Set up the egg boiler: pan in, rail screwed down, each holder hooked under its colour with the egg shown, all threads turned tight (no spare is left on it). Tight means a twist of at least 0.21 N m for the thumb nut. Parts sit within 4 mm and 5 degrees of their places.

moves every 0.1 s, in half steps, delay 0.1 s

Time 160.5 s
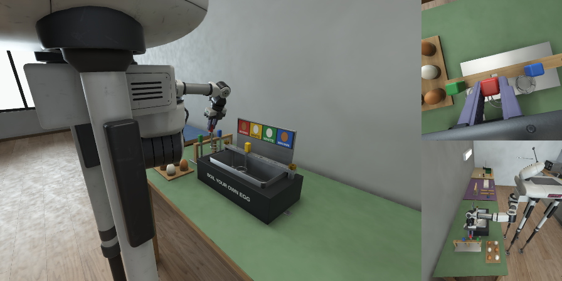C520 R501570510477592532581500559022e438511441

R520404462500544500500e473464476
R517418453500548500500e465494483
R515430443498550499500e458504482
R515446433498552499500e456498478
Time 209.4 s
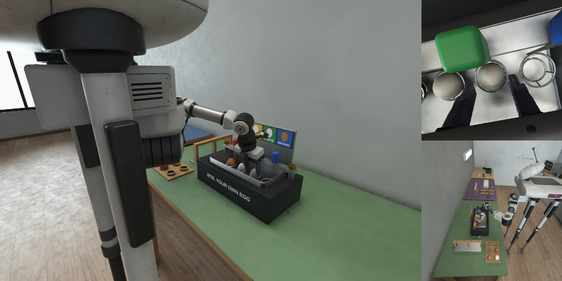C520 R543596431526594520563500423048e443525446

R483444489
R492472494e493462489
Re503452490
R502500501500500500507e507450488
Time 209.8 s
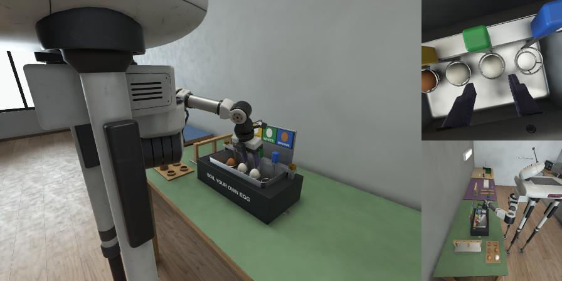C520 R541589429525594521563500423048e441516444

R478486508500496500500e477474484
R443464516497490500500e433486469
R411456531496478502500e404488454
R394464543495464503500e395488442
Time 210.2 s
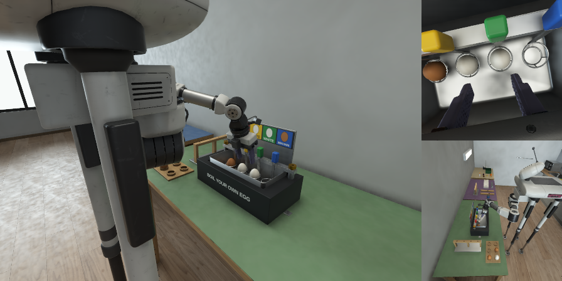C520 R530583433523595521569499428055e429512437

R390476551492454504500e400488436
R389486552492450504500e413490433
R389492552495450506500
R389496552496450505500
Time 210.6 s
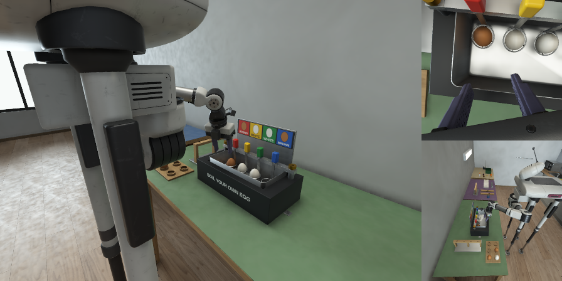C520 R507579443513596523590498456055e410510423

R389500555499450504500
R389508555500448503500
R389516555502448504500
R388522554502448504500
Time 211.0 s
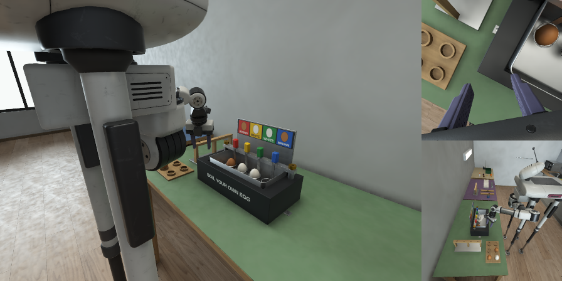C520 R484581455502597525600500492055e399509410

R392528552505450504500
R393534553506450502500
R396540553507450503500
R398546551509450502500
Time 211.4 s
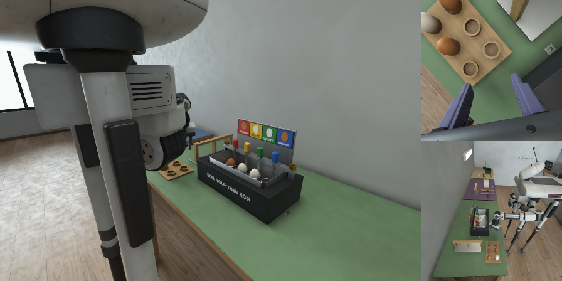C520 R464586464492596527597501524055e394511403

R402556552509456502500e494496488
R406564553509466502500e502488497
R425566545506478502500e496516505
R457566532e491546511
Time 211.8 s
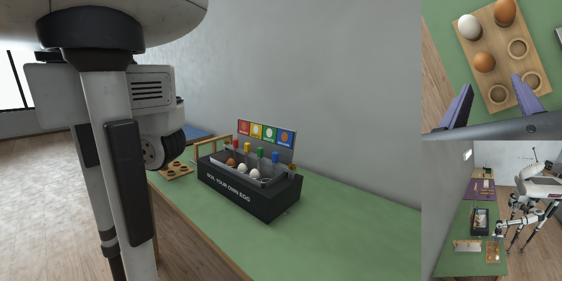C520 R442600476482594529585500552055e391513400

R480560522502498501500
R491550518502500501500
R494534511
hold
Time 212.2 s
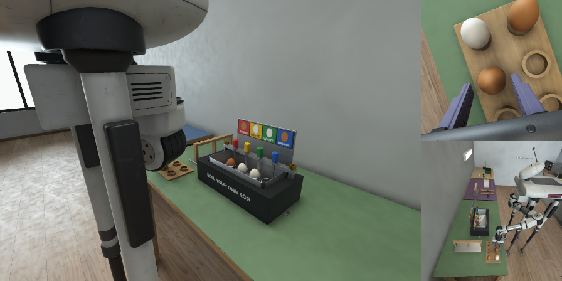C520 R439611479482594529585500553055e391521403

hold
hold
R500500500500500500482
hold
hold
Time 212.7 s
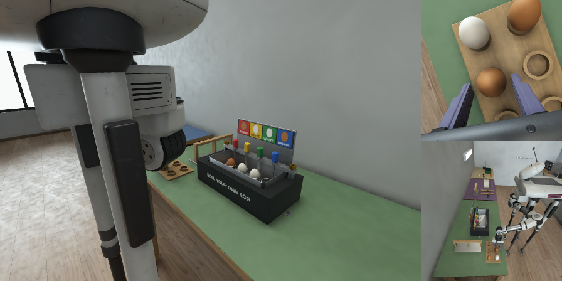C520 R439611479482594529585500553055e391521403

hold
hold
R500488500
R500468500
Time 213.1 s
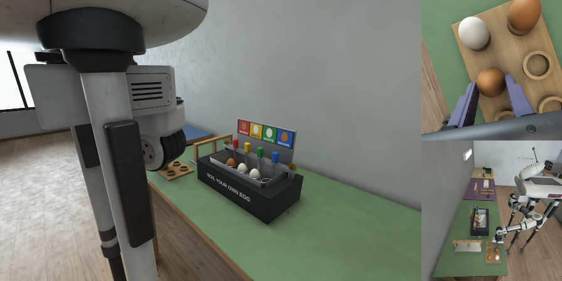C520 R439610479482594529585500553039e391521403

R511448493500502500497
R529438483500504500500
R551434469500510500500
R565436457500516500500e505474491
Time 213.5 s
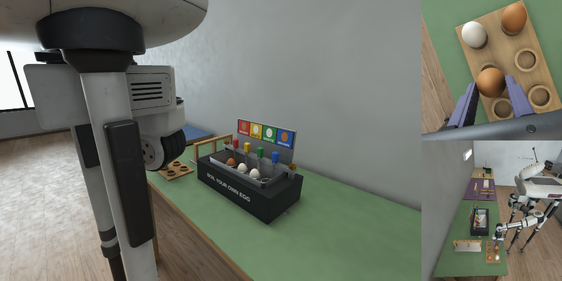C520 R445598476483594530587500550039e392513401

R576440450500524500500e499492494
R578446450500530500500e500496497
R579452453500534500500e506488502
R580456451500536500500e507492508
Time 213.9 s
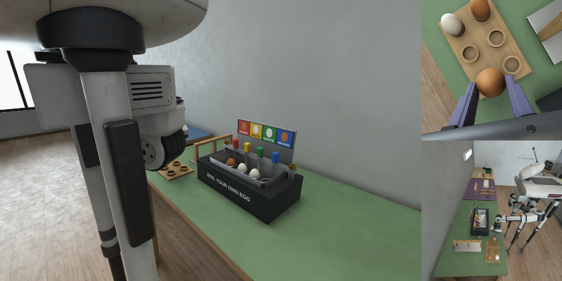C520 R461587466489594533595500531039e392511400

R581458450498538499500e502518517
R581460450498538499500e508518525
R581464450498536499500e522500530
R585468448500536500500e528484535
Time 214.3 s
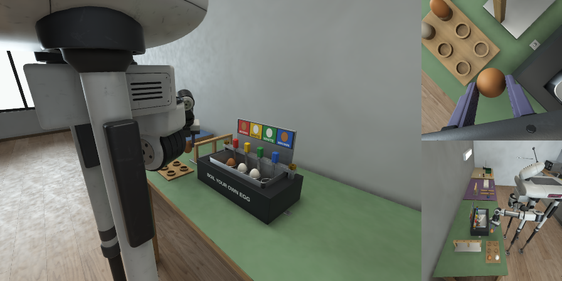C520 R478578455498594534600500505039e394512405

R588472448500536500500e535486543
R588476448500536500500
R589482446498536499500
R589486446498536499500
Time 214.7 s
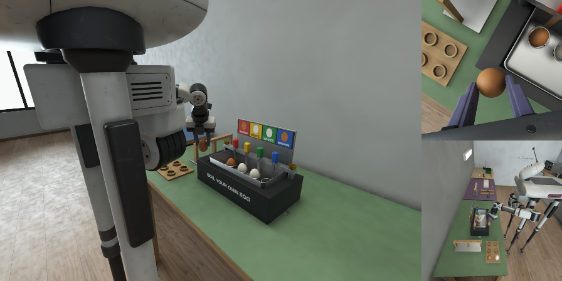C520 R496573444507594533598500479039e403509415

R589490446498536499500e559496560
R591496444499536502500e568524578
R591502444500536500500e577528577
R591506444498536499500
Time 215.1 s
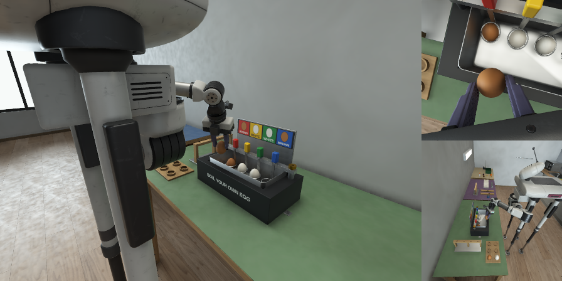C520 R515572433515594530589501454039e417511430

R589510446498536499500
R591514447500536500500
R591522450500536500500
R593532451500532500500
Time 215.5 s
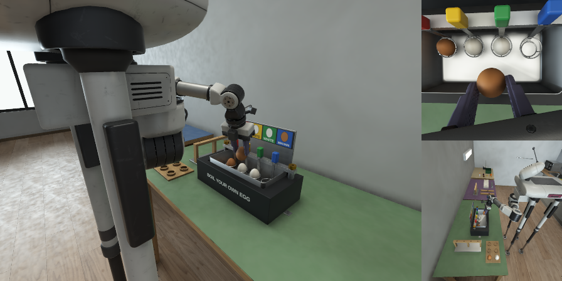C520 R534575422522594525574501433039e437510441

R588546460498526499500
R581560470498518499500
R560564486500510500500
R536558500
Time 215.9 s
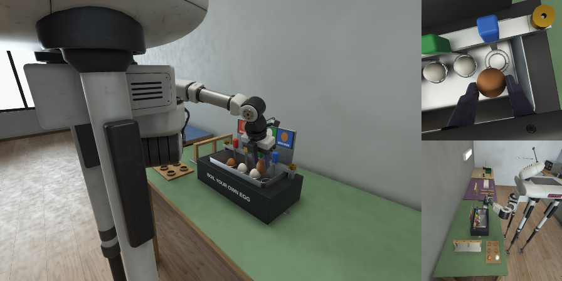C520 R550587415525595521563501423039e458515447

R516540505
R505518504
hold
hold
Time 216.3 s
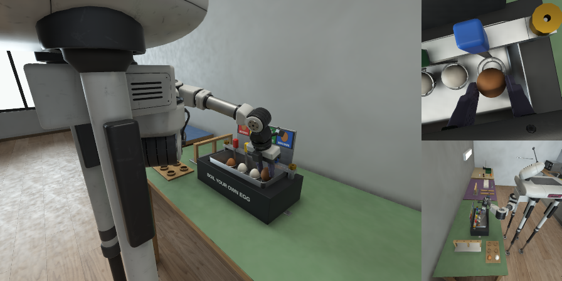C520 R553592416525594521563501423039e461517448

R500502500
R505514504498502499500
R509528507
R510534510
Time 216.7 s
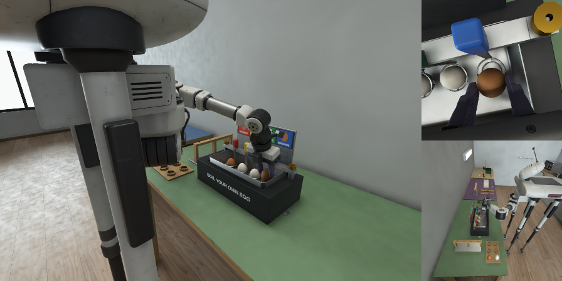C520 R553595417526594520563500422039e461520449

R511534509
R509528507
R506520505
R505514504
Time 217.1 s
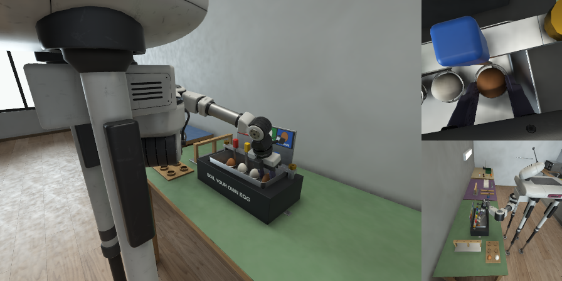C520 R555601418526595520563500422039e464523449

R503510502
hold
hold
hold
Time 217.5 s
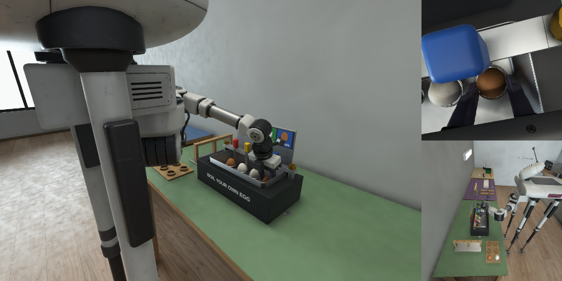C520 R556602419526594520563500422039e464524450

R500502500500500500508
hold
hold
hold
R497490498
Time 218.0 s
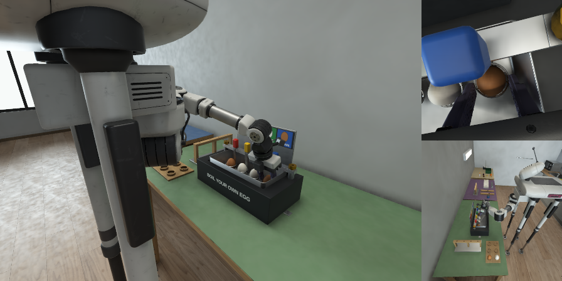C520 R556602419526594520563500422047e464524450

R492472494
R486454492
R483440489
R480424487
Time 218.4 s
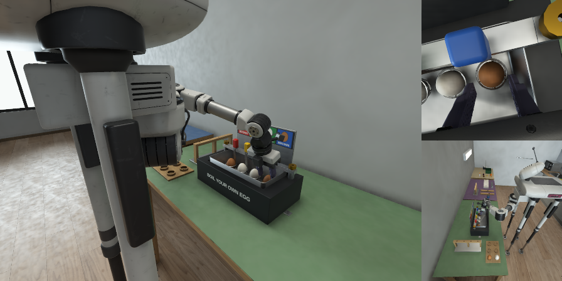C520 R554596417526594520563500422047e462521449

R474404487
R468390482500500500530
R466382478e461456479
R467384471e473488492
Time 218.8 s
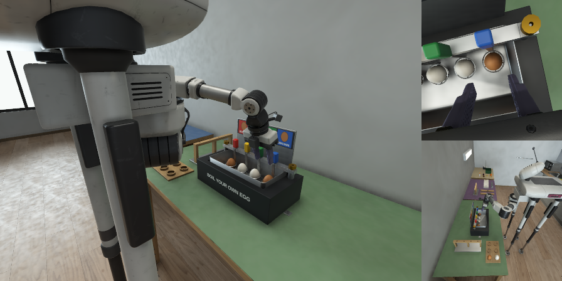C520 R547572414526594521563500422050e452509444

R469388465e485492493
R474406469e490480490
R479430478e493476489
R489458488
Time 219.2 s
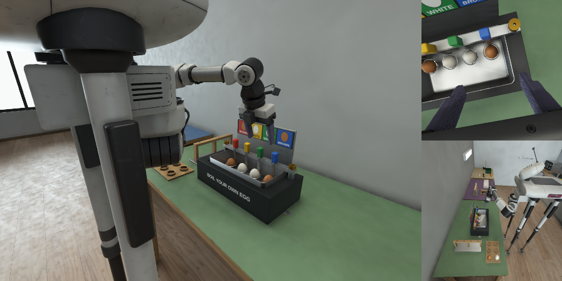C520 R542552408526594521563500422077e450506442

R495484496
hold
hold
hold
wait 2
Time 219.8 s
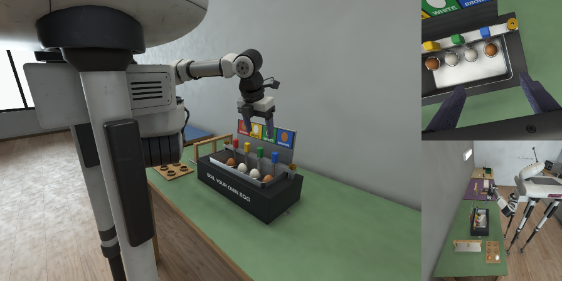C520 R541550407526594521563500422077e449505442

R503500500
hold
hold
hold
hold
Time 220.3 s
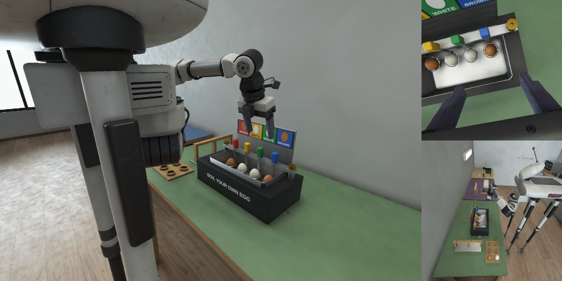C520 R541550407526594521563500422077e450505442

hold
hold
hold
hold
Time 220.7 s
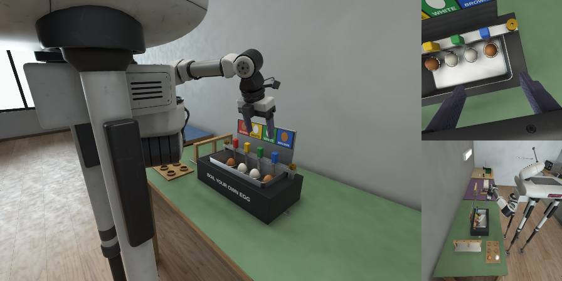C520 R541550407526594521563500422077e450505442

hold
hold
hold
hold
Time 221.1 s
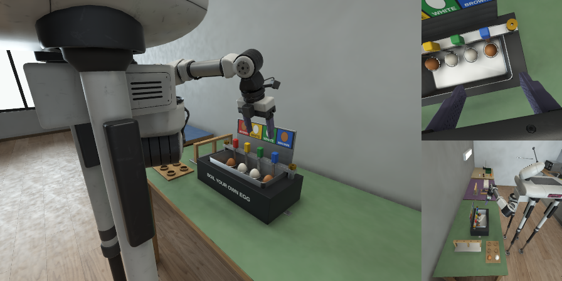C520 R541550407526594521563500422077e450505442

done
